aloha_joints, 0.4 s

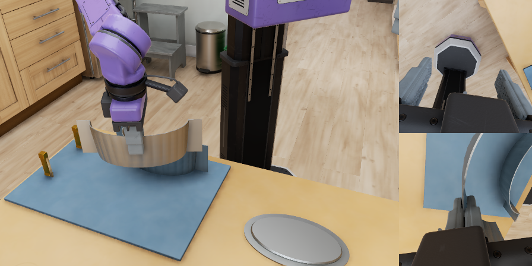R joints 108 96 67 93 -55 -110 147, 383 -575 930, -9 4 -99, -91 41 10, 6. L joints 147 -4 41 84 4 -82 68, 480 -13 1109, 0 0 -100, 0 -100 0, 94. Torso joints 765. Base. Camera 958 -703 1349, -75 34 -56, 42 91 -1
[2.571, -0.067, 0.717, 1.466, 0.070, -1.433, 1.193, 1.00, 1.884, 1.676, 1.169, 1.619, -0.952, -1.919, 2.563, 0.07, 0.765, 0.000, 0.000, 0.000]

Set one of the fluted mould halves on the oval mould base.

[2.572, -0.066, 0.717, 1.468, 0.069, -1.432, 1.192, 1.00, 1.876, 1.540, 1.122, 1.722, -1.002, -1.852, 2.138, 0.00, 0.765, 0.000, 0.000, 0.000]
